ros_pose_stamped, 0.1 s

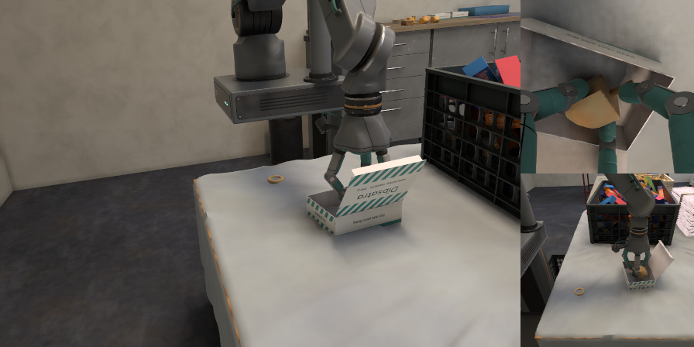R 30 584 37, 0 0 -100, -100 7 0, 36, tips 0 -28 146, 18 10 145, -25 15 147. Camera 346 1226 356, -20 -91 -35, -97 24 -7
pose: {position: {x: 0.0295, y: 0.5843, z: 0.0371}, orientation: {x: -0.683, y: 0.731, z: 0.002, w: 0.001}}
gripper: {position: 0.0358}
thumb: {thumb_x: 0.0000, thumb_y: -0.0282, thumb_z: 0.1465}
index: {index_x: 0.0181, index_y: 0.0103, index_z: 0.1447}
middle: {middle_x: -0.0248, middle_y: 0.0146, middle_z: 0.1469}

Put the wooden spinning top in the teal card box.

pose: {position: {x: 0.0299, y: 0.5843, z: 0.0370}, orientation: {x: -0.683, y: 0.731, z: 0.002, w: 0.001}}
gripper: {position: 0.0214}
thumb: {thumb_x: 0.0000, thumb_y: -0.0253, thumb_z: 0.1455}
index: {index_x: 0.0191, index_y: 0.0113, index_z: 0.1447}
middle: {middle_x: -0.0218, middle_y: 0.0100, middle_z: 0.1455}
